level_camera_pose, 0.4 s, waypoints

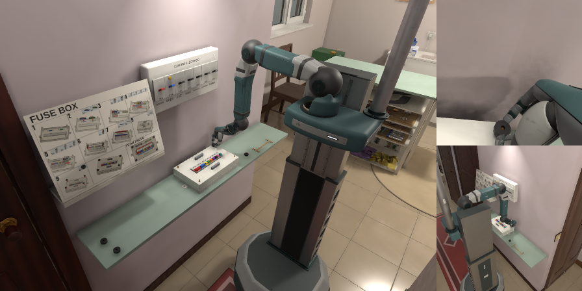R 0 855 1293, -36 93 -8, -38 -6 92, 10, tips 11 29 124, 15 64 126, 7 45 62. Base. Camera 936, 1 56 83, 100 -3 0
R500714573464593492462494592010t500500500i500500500m500500500 B500500500

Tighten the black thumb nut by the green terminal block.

R499714573484599498438492578024t503492500i500510499m500499506
